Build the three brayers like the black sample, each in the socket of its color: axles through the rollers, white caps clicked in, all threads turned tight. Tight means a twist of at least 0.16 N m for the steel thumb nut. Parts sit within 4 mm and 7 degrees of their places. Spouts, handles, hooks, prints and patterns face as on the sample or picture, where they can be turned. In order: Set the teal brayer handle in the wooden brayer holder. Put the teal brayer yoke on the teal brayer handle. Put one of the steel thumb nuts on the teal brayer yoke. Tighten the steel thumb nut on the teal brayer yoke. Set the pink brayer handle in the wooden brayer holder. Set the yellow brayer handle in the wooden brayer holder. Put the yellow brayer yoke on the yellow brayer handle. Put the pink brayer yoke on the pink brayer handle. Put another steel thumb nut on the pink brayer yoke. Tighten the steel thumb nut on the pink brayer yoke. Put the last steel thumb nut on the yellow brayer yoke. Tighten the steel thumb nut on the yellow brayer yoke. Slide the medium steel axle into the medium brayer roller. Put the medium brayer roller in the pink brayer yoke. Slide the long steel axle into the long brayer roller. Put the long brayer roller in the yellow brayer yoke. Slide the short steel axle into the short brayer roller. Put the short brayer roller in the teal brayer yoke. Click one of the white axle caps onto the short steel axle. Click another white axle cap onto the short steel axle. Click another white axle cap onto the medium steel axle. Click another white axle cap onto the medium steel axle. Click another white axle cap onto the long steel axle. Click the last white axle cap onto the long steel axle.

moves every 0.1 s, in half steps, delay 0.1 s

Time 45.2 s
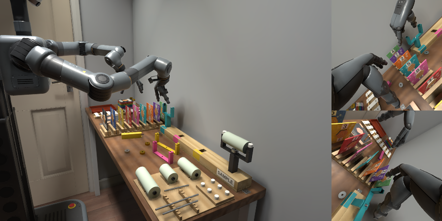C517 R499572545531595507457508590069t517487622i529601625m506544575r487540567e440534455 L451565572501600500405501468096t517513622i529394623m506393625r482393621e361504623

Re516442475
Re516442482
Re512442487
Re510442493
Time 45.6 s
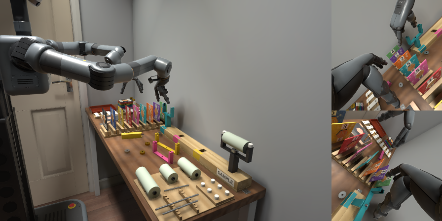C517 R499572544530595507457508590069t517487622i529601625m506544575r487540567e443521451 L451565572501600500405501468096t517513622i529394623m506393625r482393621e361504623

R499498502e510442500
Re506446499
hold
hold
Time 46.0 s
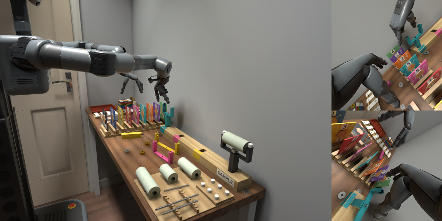C517 R499572545530595507457507590069t517487622i529601625m506544575r487540567e445511451 L451565572501600500405501468096t517513622i529394623m506393625r482393621e361504623

hold
R501500498
hold
hold
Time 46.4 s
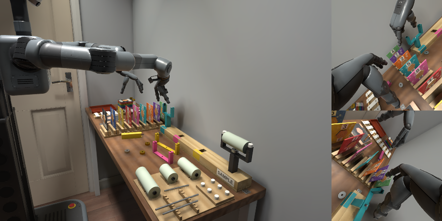C517 R499572544530595507457507590069t517487622i529601625m506544575r487540567e445511451 L451565572501600500405501468096t517513622i529394623m506393625r482393621e361504623

R491492506500508500500t500505502i500501500 L493492512
R482484514501516498500t500513502i499496500e499480487 L487486528
R467474528503528500500t500518502i499490500e499470487 L475478551
R453470540503540500500i499489500 L465476571
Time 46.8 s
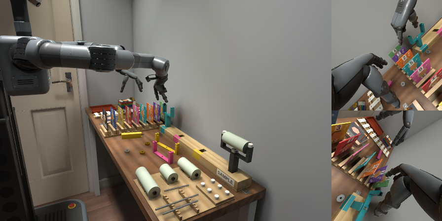C517 R496569547531595504468507594056t517498624i528597625m506544575r487540567e445508449 L448562577501600500405501468096t517513622i529394623m506393625r482393621e355502626

R440474552504548498500t500510500i499490500 L460478589
R429488557506550499500t500510500i499489500 L455490596
R428498561506552499500t500506500i499490500 L455494599
R431510561506554499500t500505500i500497500 L454498597
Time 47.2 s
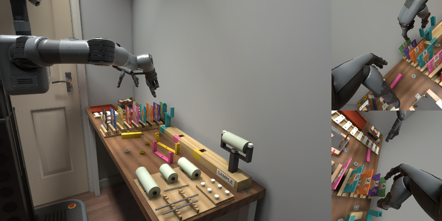C517 R482566558532595495503505600036t517511624i527583625m506544575r487540567e445505451 L439559597501600500405501468096t517513622i529394623m506393625r482393621e337498631

R435522559508554499500i500497500 L455502599
R437534556508554499500t500503500i500496500m500500499r500500499 L457508597
R443546550506554499500t500498500i500498500r500501500 L458516591
R449556547506552499500t500500499i500497500r500501500 L463522582
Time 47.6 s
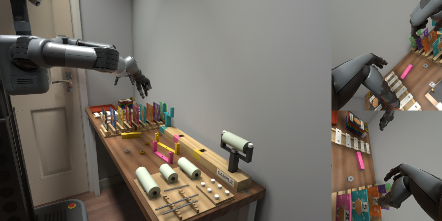C517 R468573570529595487542500591032t517513624i526579625m506544575r487540566e445515464 L429560617501600501405501468096t517513622i529394623m506393625r482393621e321495631

R457570538506552499500i500501500r500500501 L472522562
R465578531504554498500t500501500e476552577 L482518539
R474582523504554498500r500499500 L493510517
R480584517506552499500 L498502503
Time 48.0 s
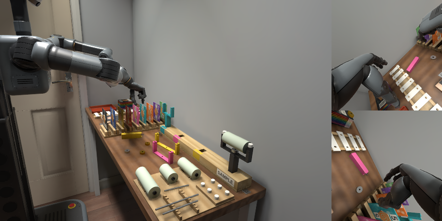C517 R460588577523595479573497568033t517513624i527580625m506544575r487540567e440526480 L424564627501600500405501468096t517513622i529394623m506393625r482393621e316495631

R486584512506548499500
R492578507504544498500
R496558505504534498500
R499536502503522500500
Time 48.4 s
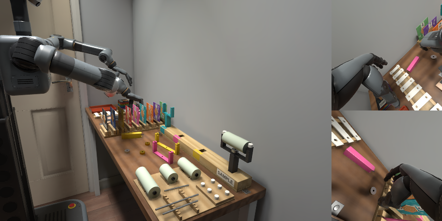C517 R457604579516596476591495541033t517513624i527580625m506544575r487540567e431537491 L424564627501600501405501468096t517513622i529394623m506393625r482393621e316495630

R498518499
hold
hold
hold
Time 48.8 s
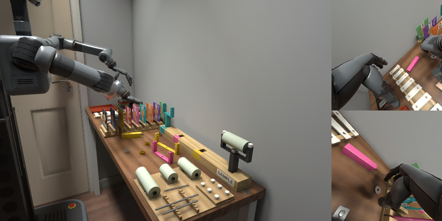C517 R457607579515596476593495537033t517513624i527580625m506544575r487540567e430539492 L424564627501600501405501468096t517513622i529394623m506393625r482393621e316495630

R502506501t500503500i500497500e499496504
R500516503501500498500t500505500i500495500e497500508
R500526503i500495500
R500530500t500504500i500494500
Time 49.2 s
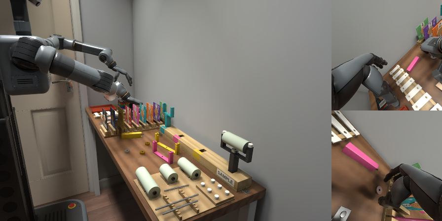C517 R457610579516596476593494537027t517516624i526576625m506544575r487540567e429539493 L424564627501600501405501468096t517513622i529394623m506393625r482393621e316495630

R500526500t500504500i500494500
R500518500t500504500i500494500
Rt500504500i500493500
Rt500505500i500493500
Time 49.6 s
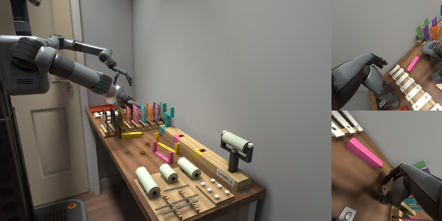C517 R457614579516596476593494537019t517521624i525569625m506544575r487540567e427541494 L424564627501600501405501468096t517513622i529394623m506393625r482393621e316495630

Rt500505500i499493500
Rt500505500i500493500
Rt500505500i499493500
Rt500502499i500497499
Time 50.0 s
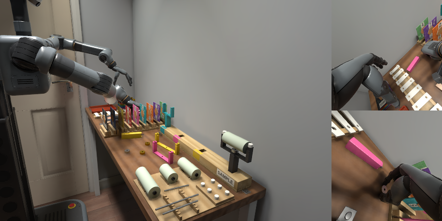C517 R457614579516596476593494537012t517525624i525562626m506544575r487540567e428541494 L424564627501600501405501468096t517513622i529394623m506393625r482393621e316495630

Rt501506499i500494498m500500499r500500499
Rt501510497i499491496m500500497r500500497
Rt501512497i499489496
Rm500500497r500500497
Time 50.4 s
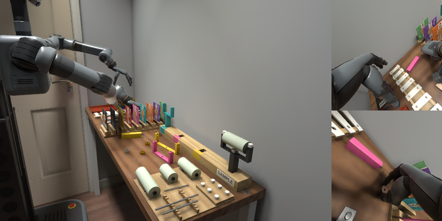C517 R457614579516596476593494537010t516526623i525561625m506544572r487540564e428541494 L424564627501600501405501468096t517513622i529394623m506393625r482393621e316495630

Ri499488496m500500497r500500497
R500492500t503511498m500500497r500500497
R500482500m500500497r500500497
R502460501500498500500
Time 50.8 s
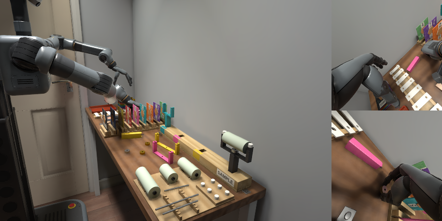C517 R458612579516596476593494537010t515526623i525561625m506544569r487540561e428540494 L424564627501600501405501468096t517513622i529394623m506393625r482393621e316495630

R501438498500494500500m500500497r500500497
R506414495500490500500e533460475
R510398490500488500500e538450471
R515394486500488500500m500500497r500501499e536450464
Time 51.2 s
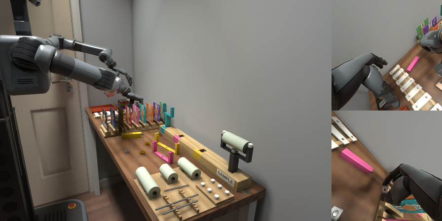C517 R459595578518596478590493543010t516526623i525560625m506544566r487540558e435533489 L424564627501600501405501468096t517513622i529394623m506393625r482393621e316495631

R521396478498486499500e534452460
R531400471498486499500e531452454
R540406462499486502500t504512497m500501499r500501499e528454444
R550416452499486502500e525454434
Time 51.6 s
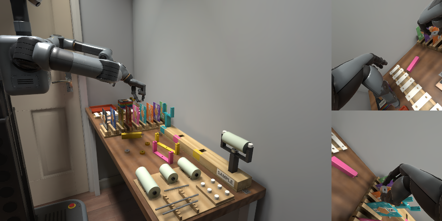C517 R465574573520596479585493552010t516526623i525560625m506544564r487541557e441523478 L424564627501600500405501468096t517513622i529394623m506393625r482393621e316495631

R557428442500486500500
R566446437500488500500
R572462431499488502500
R576480427499486502500
